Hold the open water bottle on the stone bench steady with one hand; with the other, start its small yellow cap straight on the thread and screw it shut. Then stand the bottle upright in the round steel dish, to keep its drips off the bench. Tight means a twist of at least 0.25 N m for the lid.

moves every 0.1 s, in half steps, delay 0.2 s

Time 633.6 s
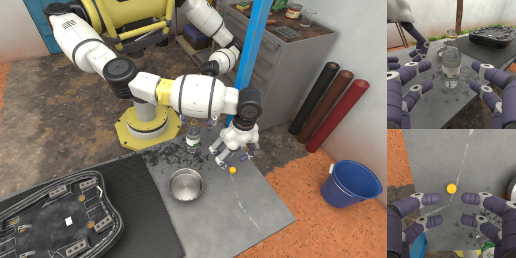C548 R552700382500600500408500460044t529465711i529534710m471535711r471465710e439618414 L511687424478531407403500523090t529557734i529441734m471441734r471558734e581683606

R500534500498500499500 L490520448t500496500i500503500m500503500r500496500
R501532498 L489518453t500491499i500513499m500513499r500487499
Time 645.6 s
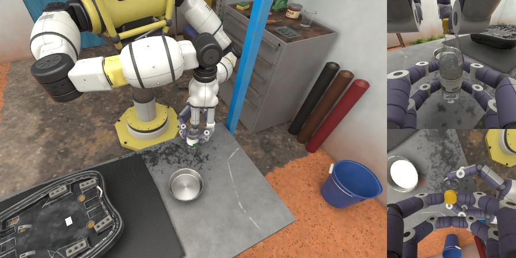C548 R515667407500600500504500600024t529474710i529523710m471510704r471490705e400599387 L508693408478531407403500523049t529537734i529462734m471461734r471538734e575685592

R499502494501520498500
R499504494501518498500
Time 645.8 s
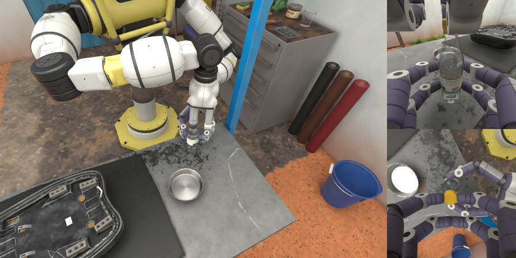C548 R515667406499600500512500599024t529474710i529523710m471510704r471490705e400599387 L508693408478531408403500523049t529537734i529462734m471461734r471538734e576686592

R498504496500514500500
R500500500500498500500 L500500500500500500500
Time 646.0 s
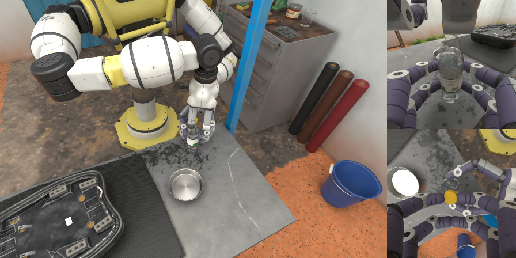C548 R515667405500600500518500598024t529474710i529524710m471510704r471490705e400599387 L508693408478531408403500524049t529536734i529462734m471461734r471537733e576685591

hold
hold
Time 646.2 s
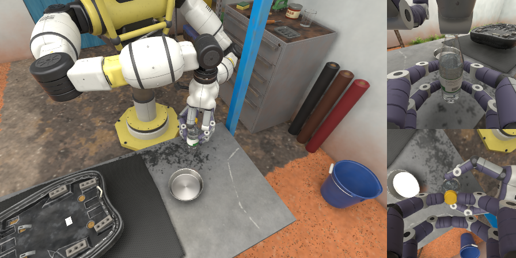C548 R515666405499600500518500598024t529474710i529523710m471510704r471490705e400599387 L508693408477531408403500524049t529536734i529462734m471461734r471537733e577684591

hold
hold
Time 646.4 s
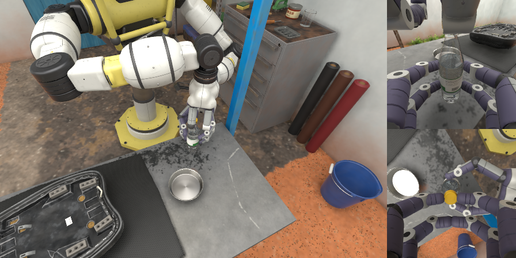C548 R515666405500600500517500599024t529474710i529523710m471510704r471490705e400599387 L508693408477531408403500525049t529536734i529462734m471461734r471537733e577684591

Rt500516492i500475488m500488494r500512493
Rt500506497i500490496m500495498r500505498
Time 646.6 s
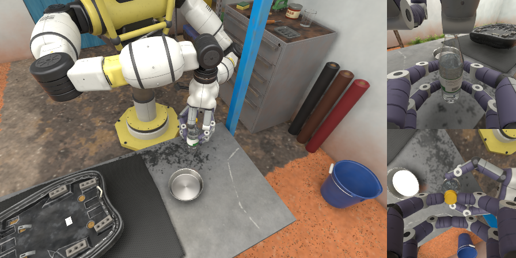C548 R515666405500600500517500599024t529474710i529523710m471510704r471490705e400599387 L508693408477531408403500524049t529536734i529462734m471461734r471537733e577684591

Rt500499500i500500501m500501500r500499500
Rt500497500i500502500m500503500r500497500
